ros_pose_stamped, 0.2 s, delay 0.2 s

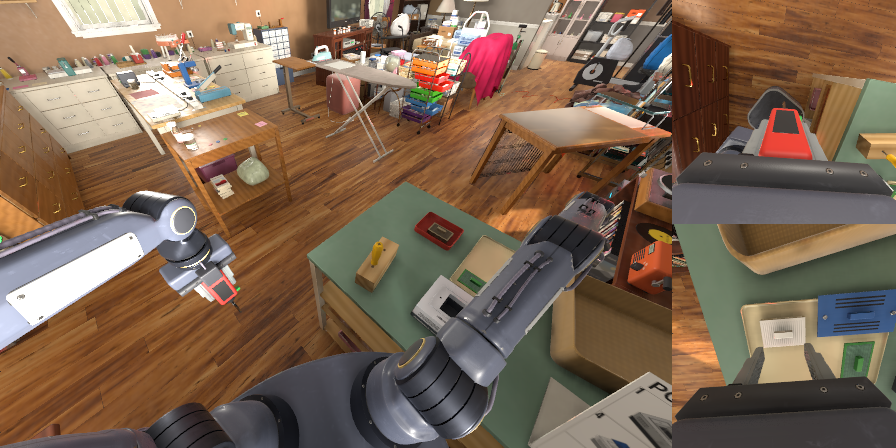R 305 -772 100, 0 0 -100, -51 86 0, 57. L 333 174 274, 0 0 -100, 57 -82 0, 42. Base. Camera 49 -21 735, 65 -16 -74, -24 -97 0
right_pose: {position: {x: 0.3048, y: -0.7716, z: 0.1002}, orientation: {x: 0.264, y: -0.964, z: 0.000, w: 0.002}}
right_gripper: {position: 0.0569}
left_pose: {position: {x: 0.3331, y: 0.1737, z: 0.2744}, orientation: {x: 0.954, y: 0.301, z: -0.002, w: 0.000}}
left_gripper: {position: 0.0419}
base: {forward: 0.0000, left: 0.0000, turn_left: 0.000}

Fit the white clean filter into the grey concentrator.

right_pose: {position: {x: 0.3029, y: -0.7730, z: 0.0756}, orientation: {x: 0.261, y: -0.965, z: 0.001, w: 0.003}}
left_pose: {position: {x: 0.3331, y: 0.1739, z: 0.2753}, orientation: {x: 0.954, y: 0.301, z: -0.001, w: 0.000}}
left_gripper: {position: 0.0284}
